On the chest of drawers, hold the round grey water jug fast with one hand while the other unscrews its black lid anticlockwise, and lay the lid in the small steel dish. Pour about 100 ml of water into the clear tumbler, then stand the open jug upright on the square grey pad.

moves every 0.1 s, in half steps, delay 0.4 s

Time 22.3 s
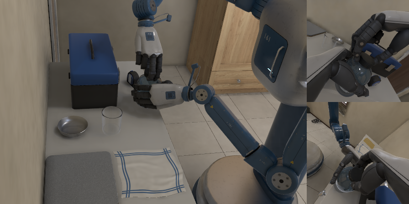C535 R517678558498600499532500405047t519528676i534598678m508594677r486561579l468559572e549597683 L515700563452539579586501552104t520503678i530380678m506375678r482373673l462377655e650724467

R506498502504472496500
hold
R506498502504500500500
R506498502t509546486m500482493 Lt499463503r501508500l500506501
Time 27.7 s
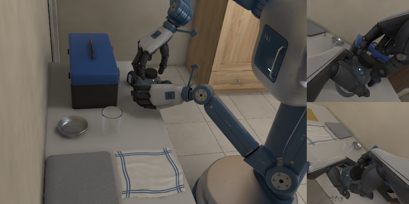C535 R518678561501600499408500460072t522520677i534613678m509613678r486557594l470555584e549587681 L515700563452539579586501552104t522504678i529380678m506376678r482374673l461378655e650724467

R502498496508598500500e449500377
R504498496506588500500e463494390
R504496496506550500500
hold
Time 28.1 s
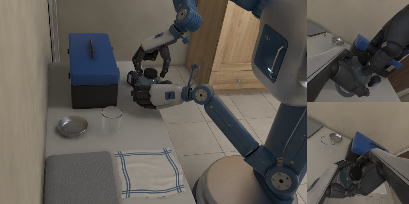C535 R518678561500600497403501525072t522520677i534613678m509613678r486557594l470555584e538585660 L515700563452539579586500552103t522503678i529380678m506376678r482374673l461378655e650724467

hold
R502498500
R502498500502500500500t500503500i500497499m500498500
Rt500505500i500494499m500495500
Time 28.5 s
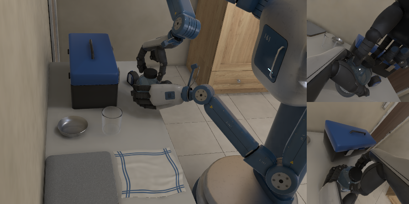C535 R518678560499600499427501569072t522520677i534613678m509613678r486557594l470555584e534584646 L515700563452539579586500552103t522502678i529380678m506376678r482374673l461378655e650724467

R502498498t500505500i500495500
Rt500504500i500496500m500496500
Rt500504500i500496500m500496500
Rt500504500i500495500m500496500
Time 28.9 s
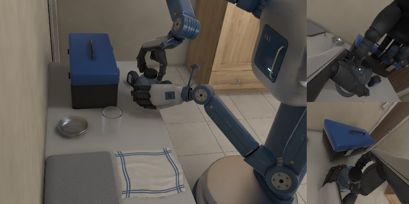C535 R518678560500600500427500568069t522521677i534611678m509612678r486557594l470555584e533584646 L515700563452539579586500552103t522502678i529380678m506376678r482374673l461378655e650724467

Rt500504500m500496500
Rt499504500i500501500m500496500 Lt496462502l502507501
R502496498t499499500m500496500
R502494498m500496501
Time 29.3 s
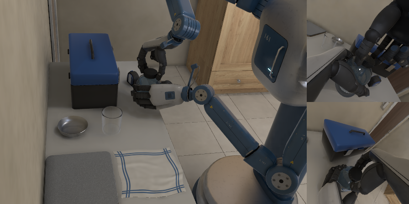C535 R518678560500600500427500568058t522526677i534605678m509606677r486557594l470555584e533584646 L515700563452539579586500552103t522502678i529380678m506376678r482374673l461378655e650724467

R502492500m500496500
R502492500t500502500m500499500
R502492498t501512498i499495499m500496498r500500498l500500498
R502492498t502522496i499490499m500492497r500500496l501500496
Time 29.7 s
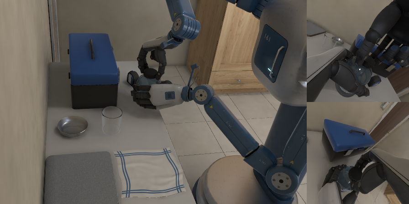C535 R518678560500600500427500568054t521528677i534606678m509601677r486557594l470555584e533584645 L515700563452539579586500552103t522503678i529380678m506376678r482374673l461378655e650724467

R502492498t502526494i498488498m500489496r500500496
Ri499489498r500500496l501501496
Rt501525494i499488498m499487496r500500496l501501496
Rr500500496
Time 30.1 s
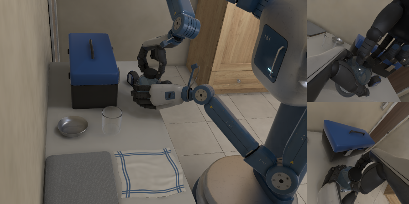C535 R518677560500600500427500568051t521529677i534604678m509599678r486557593l470556583e533583646 L515700563452539579586500552103t522503678i529380678m506376678r482374673l461378655e650724467

R502492500500494500500r500501496l500501497
R502494500500474500500m500488496r500501496l500501497
R502494500500454500500
R504494500500442500500r499501496l500501497
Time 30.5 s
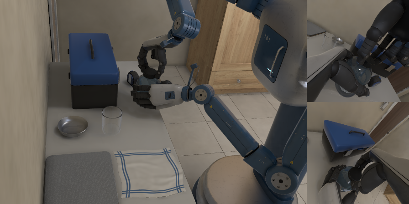C535 R518677560500600500427500568049t521531676i534604678m509599678r486557587l470557578e533583646 L515700563453539579586500552103t522503678i529380678m506376678r482374673l461378655e650724467

R504494500498436500500
R504494500498434500500
R504494500498434500500r500502498l500501499
R504494500496434498500
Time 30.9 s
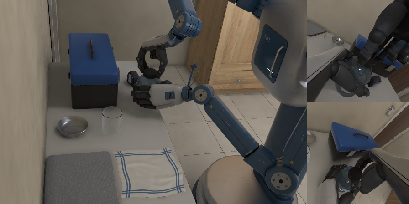C535 R518677560500600501413499549049t521531676i534604678m509598678r486558583l470558575e536583653 L515700563452539579586500552103t522503678i529380678m506376678r482374673l461378655e650724467

R506496498496434498500
R506496500496434500500
R508494498496434500500
R508496500498434498500
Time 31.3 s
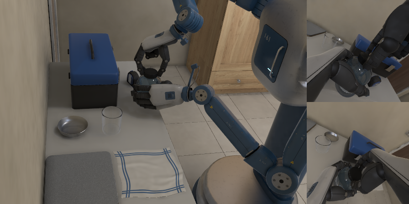C535 R518677560500600502400500503049t521531676i534604678m509599678r486559580l469559572e543585670 L515700563452539579586500552103t522503678i529380678m506376678r482374673l461378655e650724467

R508496500498434496500
R508496498496434496500
R508496498496436496500t502523495i498486497r499501499
R508496500498436496500
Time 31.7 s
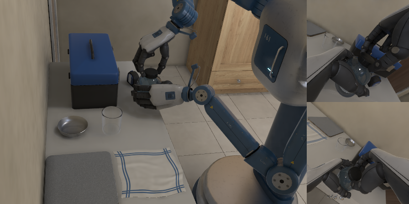C535 R517677560499600502410500456049t521531676i534604678m509599678r486560580l469559572e551589684 L515700563452538579586501552103t521503678i529380678m506376678r482374673l461378655e651724467

R510496500498436496500
R510496500498436496500
R510498500498436496500
R508498500500434496500
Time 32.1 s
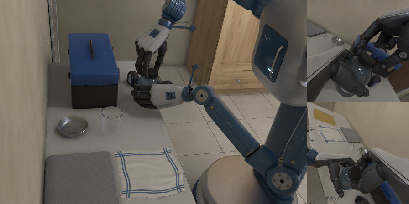C535 R517676560499600501437500423049t520532676i534605678m509600678r486560579l469559572e556590690 L515700563452538579586501552104t521503678i529380678m506376678r482374673l461378655e651724467

R508498500500432496500
R508498498500432496500
R510498500502434496500
R510498500502434496500t506523495
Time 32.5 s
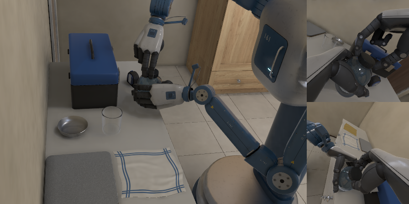C535 R517676560498600500485500401049t519532676i533605678m508600678r485561579l469559572e555594691 L515700563452538579585502552104t520504678i530381678m506376678r483375673l462378655e651724468

R510498500502434496500 Lt499461503i499523498r500507500l500507501
R510496500504434498500
R510498500504434498500
R508498500504434498500
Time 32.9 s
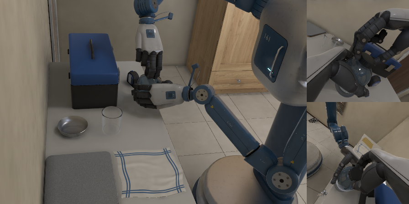C535 R517676560498600499528500404049t518532676i533604678m508600678r485561579l469559572e551600686 L515700563452539579585502552104t520504678i530381678m506376678r483375673l462378655e651724468

R508498502504442496500
R508498502506468496500
R508498502506490498500t507525495i499488498 Lt500460503i499522498l501506501
hold
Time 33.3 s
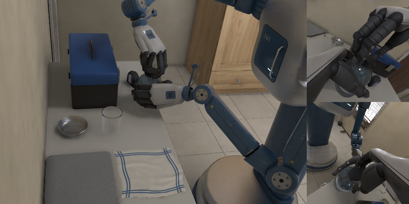C535 R517676560498600498574500433049t518531676i533604678m508600678r485561579l469559572e541605673 L515700563452539578585502552106t520506677i530381678m506377678r482375673l461379655e651724468

R508496504 L500500494
hold
Rt508526494
hold
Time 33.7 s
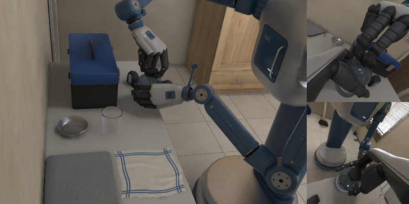C535 R517676560499600499587500450049t519531677i533603678m508599678r485561579l469559572e539606668 L515700563452539579586501552105t521506677i530381678m506377678r482375673l462379655e650724468

R506498502
R506496502
R508492502
R508484502
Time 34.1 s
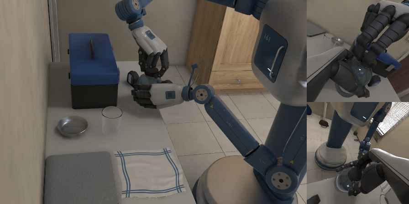C535 R517676560499600500586500450049t519530677i533603678m508599678r485561579l469559572e538606668 L515700564452539578586502552105t521505677i530381678m506377678r482375673l462379655e650724468

R506478502
R500472496500502500500
R480468476498508504500
R455470452496516508500e486486468
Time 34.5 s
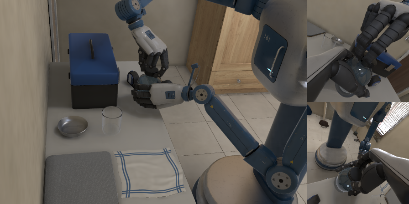C535 R517675560499600500586500450049t519530677i533603678m508599678r485561579l469559572e538605668 L515700564452539579586502552105t521505677i530381678m506377678r482375673l462379655e650724468

R439476437496522510500e482482456
R433484431494526512500t502525494e482490456
R431490429492528514500e482498456
R429496431492528516500e484500458
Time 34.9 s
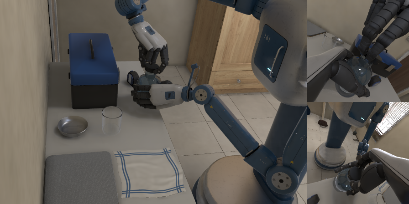C535 R514669557497600499584501446049t524530677i534604678m509598678r485561579l469559572e537603665 L515700563452539579586501552104t522504678i530381678m506377678r482375673l461379655e650724467

R431506433492530518500t501525494e486500460
R431514433490532518500e488502464
R431520435488532518500e488510466
R431524439488532518500e490510468
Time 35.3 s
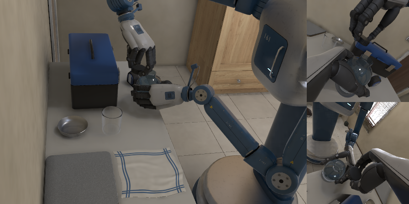C535 R499666542490599496572505431049t524530677i534604678m509598678r485561579l469559572e533601655 L515700563452539579586500552104t522504678i530381678m506377678r482375673l461379655e650724467

R433532441490532518500e490516466
R433538443490532518500t500525494e490518464
R433544443488532518500e490518462
R433548447488532516500e490514456
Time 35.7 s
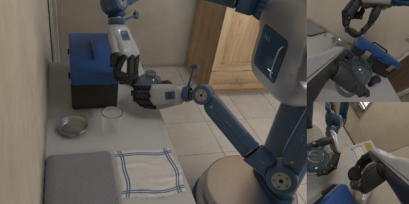C535 R482670528478598495553507416049t523530677i534604678m509598678r485561579l469559572e531601647 L515700563452539579586500552104t522504678i530381678m506377678r482375673l461379655e650724467

R431550449490532516500e489520450
R431552451490532518500e489522446
R433556453490530516500e491518440
R440556459492526516500e493520440
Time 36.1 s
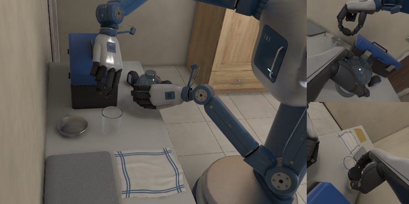C535 R467678516468595496530506405049t522531677i534604678m509598678r485561579l469559572e528603638 L515700563452539579586501552104t522504678i530381678m506377678r482375673l461379655e650724467

R458556470494518512500e495528452
R478554484496510510500
R492546496
R502530498498502504500
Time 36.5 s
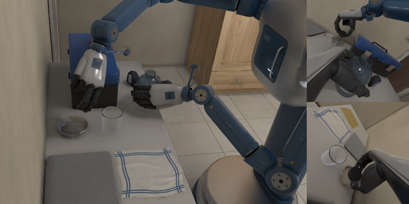C535 R451690506460591499507503400049t522531677i534603678m509598678r485561579l469559572e526606625 L515700563452539579586501552104t522504678i530381678m506377678r482375673l461379655e650724467

R504522500498500502500
R504514500
hold
hold
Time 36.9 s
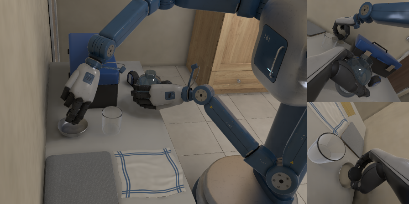C535 R445700503456590501500501400049t522531677i534603678m509598678r485561579l469559572e526611621 L515700563452539579586500551104t522504678i530381678m506377678r482375673l461379655e650724467

hold
R502500498500500502500
R500504496 Lt497461502r501507500l501505501
R500508494
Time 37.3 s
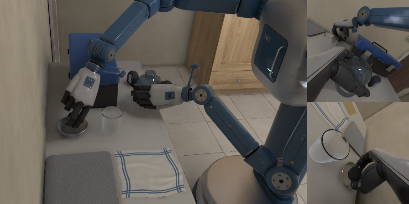C535 R446703503455589500500500400049t522531677i534603678m509598678r485561579l469559572e526612621 L515700563452539579586501551104t522504678i530381678m506377678r482375673l461379655e650724467

R498508494
R498508494
R498506496
R498506496t500525494m500489496
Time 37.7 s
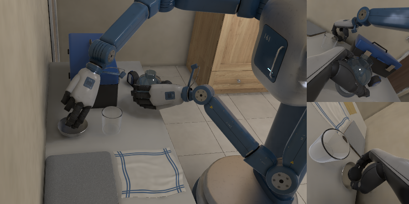C535 R445704502455589500500500400049t522531677i534603678m509598678r485561579l469559572e526613620 L515700563452539579586501551103t522503678i530381678m506376678r482375673l461379655e650724467

R498506496498502502500
R502508496
R504508498
R504508500
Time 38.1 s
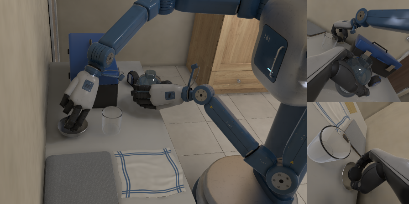C535 R444706501455589500500500400049t522531677i534603678m509598678r485561579l469559572e526615618 L515700563452539579586500552103t522502678i530380678m506376678r482375673l461378655e650724467

R504508500
R504506500
R504498500 L502498500500500500500
hold
